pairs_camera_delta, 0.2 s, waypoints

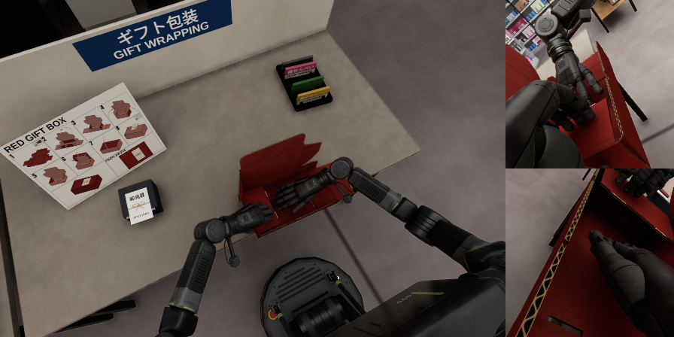R 176 127 1095, -18 47 86, -92 23 -32, 28, tips 56 104 74, 26 140 101, 4 153 102, -17 145 98, -40 123 85. L 24 186 964, 25 26 93, -85 52 8, 56, tips 15 -12 124, 21 -82 125, 5 -85 126, -12 -83 121, -27 -84 109. Base. Camera 1818, 1 -39 -92

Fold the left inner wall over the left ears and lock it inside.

R: position x=+16 y=-7 z=+10 rotation rx=-0.3 ry=+2.5 rz=-2.7 grip=+1 thumb thumb_x=+1 thumb_y=+0 thumb_z=+0 index index_x=+1 index_y=+3 index_z=-4 middle middle_x=+0 middle_y=+0 middle_z=+0 ring ring_x=+0 ring_y=+0 ring_z=-1 little little_x=+1 little_y=+1 little_z=+0 | L: position x=+0 y=-3 z=+1 rotation rx=-1.9 ry=-3.6 rz=+1.2 grip=+3 thumb thumb_x=+0 thumb_y=+2 thumb_z=+0 index index_x=+0 index_y=-2 index_z=+0 middle middle_x=+0 middle_y=-3 middle_z=+0 ring ring_x=+0 ring_y=-2 ring_z=+0 little little_x=+0 little_y=-3 little_z=+0 | base forward=+0 left=+0 turn_left=+0.0
